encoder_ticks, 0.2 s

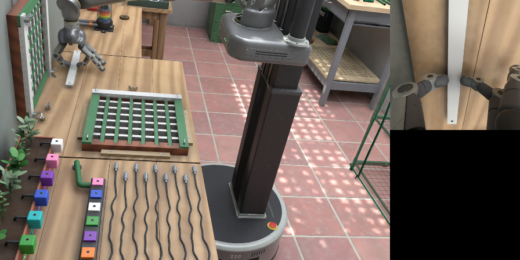R joints 46 100 80 55 -120 94 160, 727 -217 796, -3 0 -100, -100 -3 3, 22, tips 0 -25 158, 30 121 161, 0 21 159, -30 120 161. Torso joints 851. Base. Camera 484 1468 1600, -16 -83 -54, -99 10 13
2568,3181,2962,2670,681,3116,3867,22,0,-25,158,30,121,161,0,21,159,-30,120,161,851,0,0,2048

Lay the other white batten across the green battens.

2571,3174,2961,2676,684,3120,3868,8,0,-22,157,30,112,167,0,17,158,-30,112,167,851,0,0,2048
